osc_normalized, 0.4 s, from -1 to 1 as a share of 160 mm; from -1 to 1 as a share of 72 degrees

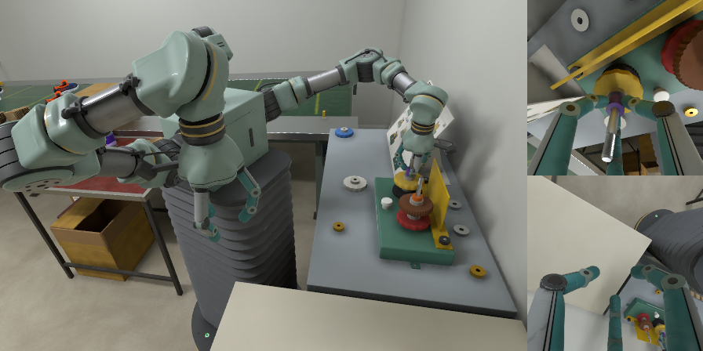R 380 -357 404, 0 0 -100, -34 94 0, 52, tips 0 -34 146, 30 17 146, -29 17 146. L 521 325 158, -8 13 -99, 38 -91 -15, 22, tips 0 19 146, 16 -10 146, -17 -10 146. Base. Camera 693 -618 736, -54 65 -54, 80 59 -10

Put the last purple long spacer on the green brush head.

[0.000, 0.000, 0.000, 0.000, 0.000, 0.000, 0.28, 0.000, 0.000, 0.000, 0.000, 0.000, 0.000, 0.000, 0.000, 0.000, -0.002, 0.001, -0.008, 0.000, 0.000, 0.000, 0.51, 0.000, 0.057, 0.005, 0.053, -0.031, 0.006, -0.050, -0.028, 0.006, 0.000, 0.000, 0.000]
